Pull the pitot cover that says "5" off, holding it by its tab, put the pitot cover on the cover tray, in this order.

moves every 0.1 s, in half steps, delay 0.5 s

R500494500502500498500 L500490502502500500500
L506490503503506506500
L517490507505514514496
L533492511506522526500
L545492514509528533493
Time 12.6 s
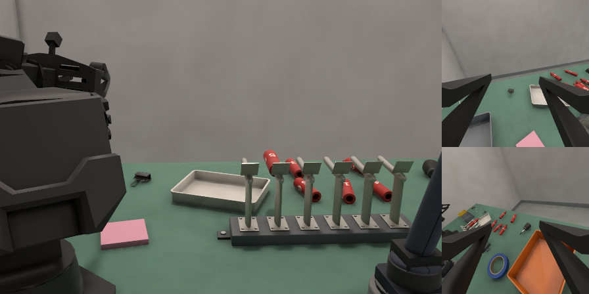C518 R670515450431528566572529563066 L446529435531520593594507467066

L554492515509532537500
L556494515510534539500
L556492515512534539500
L558492515512534539495
L560492515512534539500
L560492517512534541500
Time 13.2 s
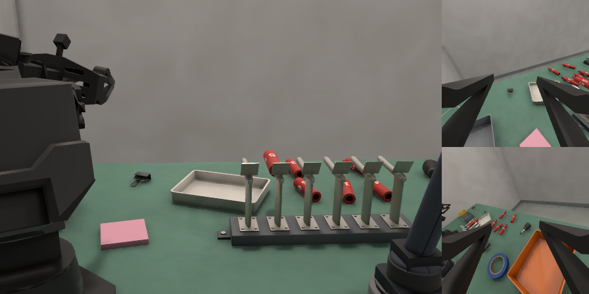C518 R670515450431528566572529563066 L450530436537523590590517459059

L560492517512534541500
L558492519512532539495
L558494517514532539500
L558494517514534539500
L558496517514534539500
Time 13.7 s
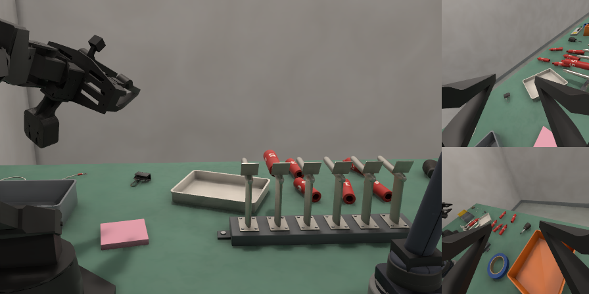C518 R670515450431528566572529563066 L461532438550531581570541441054

L556496517512534539495
L556496517512534539500
L556498515509534537497
L556500515509534537500
L558502515509534537500
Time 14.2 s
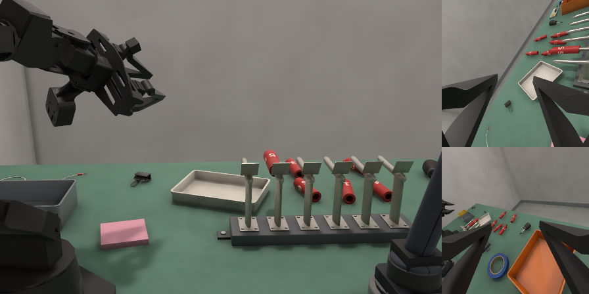C518 R670515450431528566572529563066 L472535440558541570541560431049

L556502517511534537500
L556500517511534537495
L556500519511534537500
L556502519511534537500
L554504521511536537500
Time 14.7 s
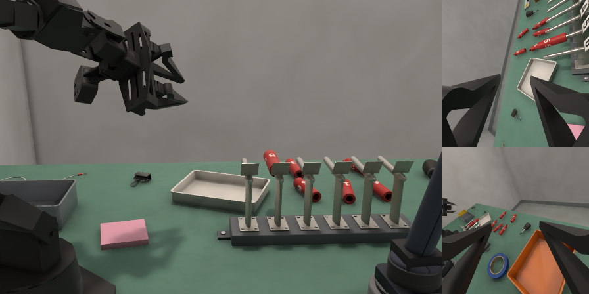C518 R670515450431528566572529563066 L482538442560554559507569428041

L552504521511536537500
R500492502 L552504521514536539500
L552504519514536539497
L554506519514536539500
L554508519511536537500
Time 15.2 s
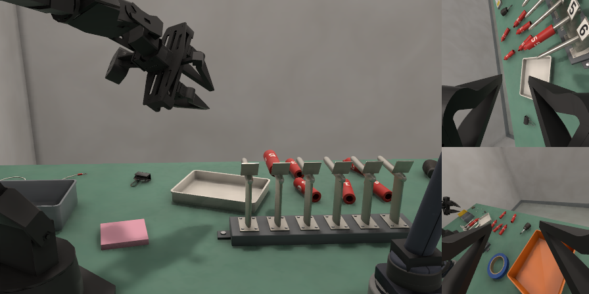C518 R670515450431528566572529563066 L492541445556568548472570434036

L552512521511536537500
L550514520511536537500
L548516520511536537500
L548516520511536537500
L546518522511536537500
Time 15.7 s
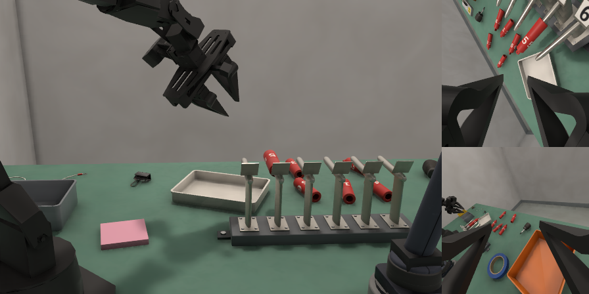C518 R670515450431528566572529563066 L501546448546579540440561448033

L544518522511536537500
L542518522511534535500
L538516521511532533500
L532510519511530529500
L526502516510526525500
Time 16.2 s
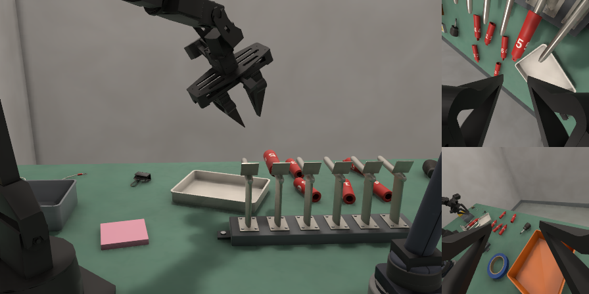C518 R670515450431528566572529563066 L509552451532588534416543467033

L519494512508520517500
hold
L512484505
hold
hold
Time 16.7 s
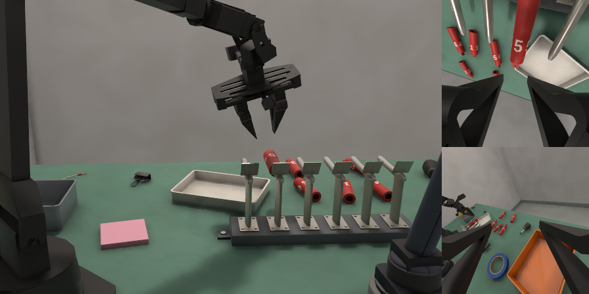C518 R670515450431528566572529563066 L516559454516593533403520489033

L511496505504504500500
L509518505504504504500
L511530509505506506500
L517530512505506506500
L517522512505504506500
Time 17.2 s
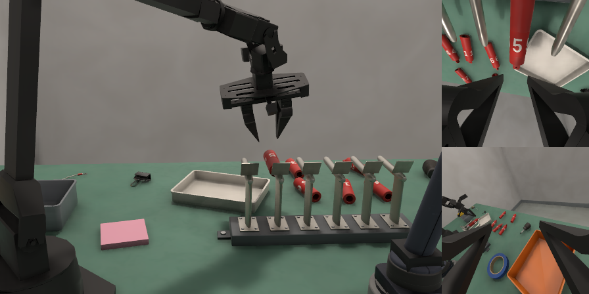C518 R670515450431528566572529563066 L517561455510594533401511497033

L515512513505504506500
hold
L515488509504502500500
hold
L512482505
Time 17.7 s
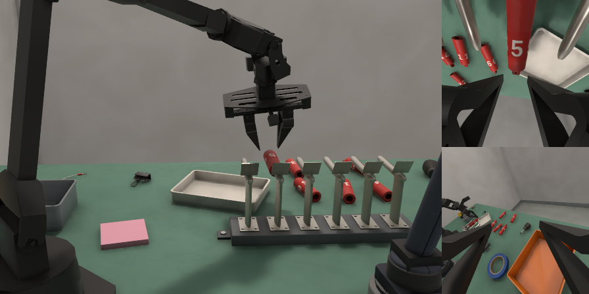C518 R670515450431528566572529563066 L518566456507594534400507499033

L512482503504502496492
L510482503504500496500
L510482503504498496470
hold
hold
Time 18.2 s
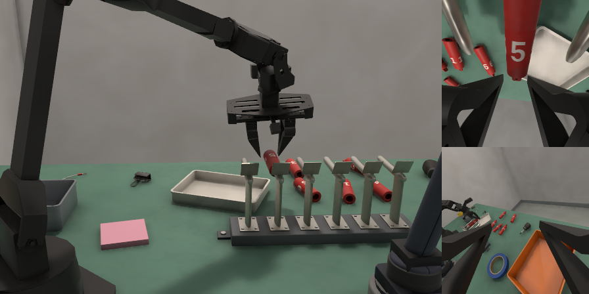C518 R670515450431528566572529563066 L518569458504594534400504500033

hold
hold
hold
L504476518508496495500
L499472532509494493500
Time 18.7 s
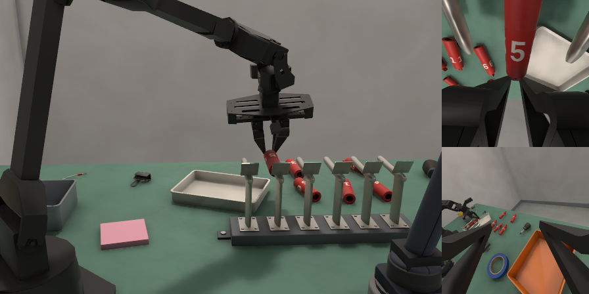C518 R670515450431528566572529563066 L518569458503594534400504499011

L494472547
L493470559509496493500
L490472569
L491472573
L493476575507496491500
L497480577505498489500
L501484576503498488500
L505486572503500488500
L506484564503500488500
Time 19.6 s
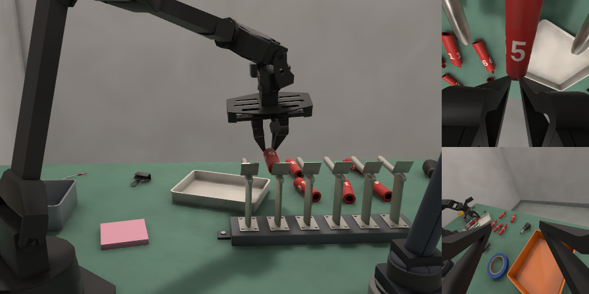C518 R670515450431528566572529563066 L518569461503594534400504499011

L505480558505500488500
L504478544
hold
hold
hold
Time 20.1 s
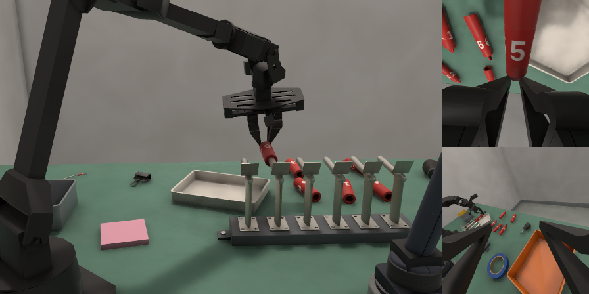C518 R670515450431528566572529563066 L517570472507594534400508498011

L483472508507490493500
L456470504509478491500
L426474501509466489500
L404472501511458487500
L396484500511456487500
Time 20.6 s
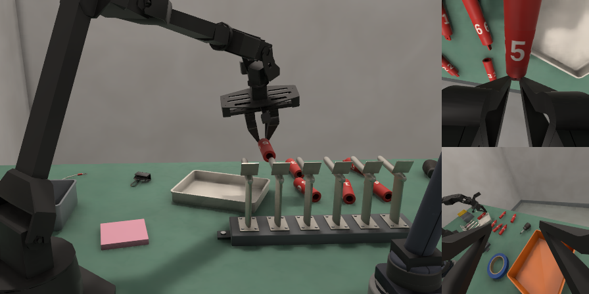C518 R670515450431528566572529563066 L518570478510594534401511498011

L396498500509454489500
L407526498507456491500
L421550497505456491500
L445564497505460493500
L470562497505464493500
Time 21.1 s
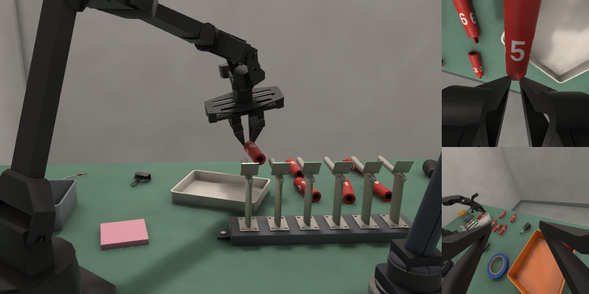C518 R670515450431528566572529563066 L507571477507593536403515481011

L486556497504472496500
L496544500504478496500
L502528502504486498500
L504514502
hold
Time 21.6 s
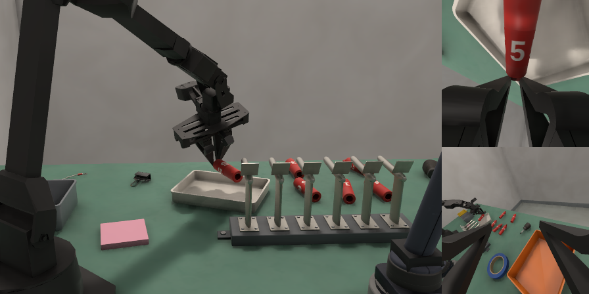C518 R670515450431528566572529563066 L491582476499592539414520452011

L506496501
hold
hold
L506492499502502498500
L506490499502502498515
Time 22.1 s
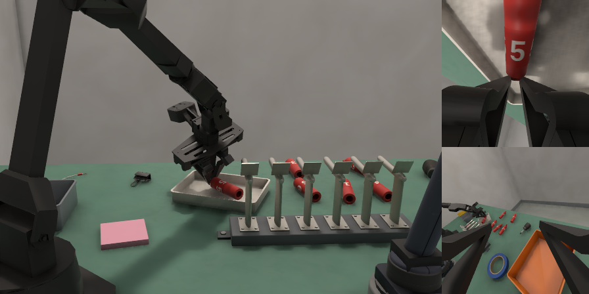C518 R670515450431528566572529563066 L489591475495592539422521441011

hold
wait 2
L506482501
L505450508506502495500
L501414510509500493512
L492380499509500493500
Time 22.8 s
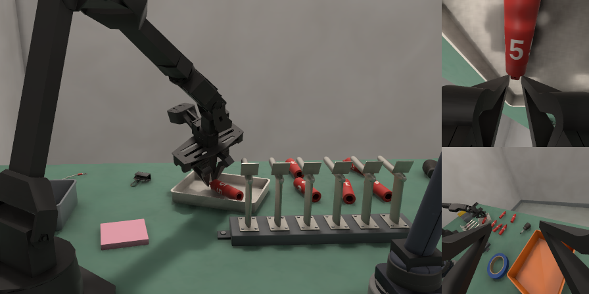C518 R670515450431528566572529563066 L489591475495592539422521441021

L483362486510500495524
L479356464
L479362446506502495500
L480376438
L486394439
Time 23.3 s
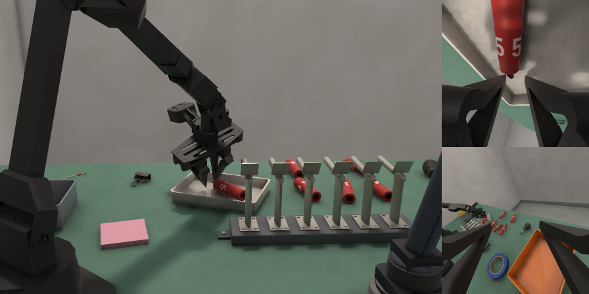C518 R670515450431528566572529563066 L489589474495592538421520441026

L492424457
hold
hold
hold
hold
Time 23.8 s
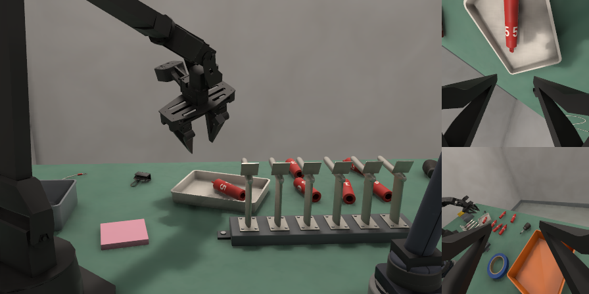C518 R670515450431528566572529563066 L485567467497592540422522442050

L504480498
hold
hold
hold
hold
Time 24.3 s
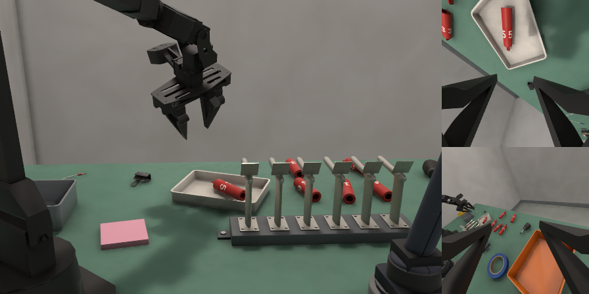C518 R670515450431528566572529563066 L483560462497592540422522442050

hold
hold
hold
hold
hold
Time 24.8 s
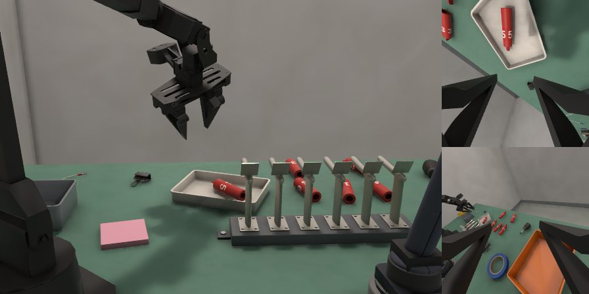C518 R670515450431528566572529563066 L483560462497592540422522442050

hold
hold
hold
hold
hold
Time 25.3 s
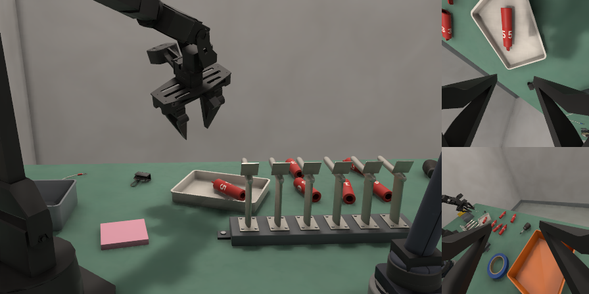C518 R670515450431528566572529563066 L483560462497592540422522442050

done
